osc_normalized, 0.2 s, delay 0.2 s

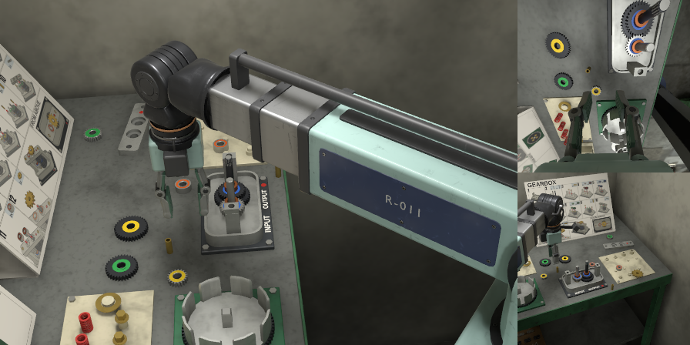R 618 -48 116, 0 -1 -100, -79 -61 0, 40. Base. Camera -43 654 934, 47 -63 -62, -83 -56 -5

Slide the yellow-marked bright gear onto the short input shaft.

[-0.009, 0.031, -0.161, 0.000, 0.000, 0.000, 0.17, 0.000, 0.000, 0.000]
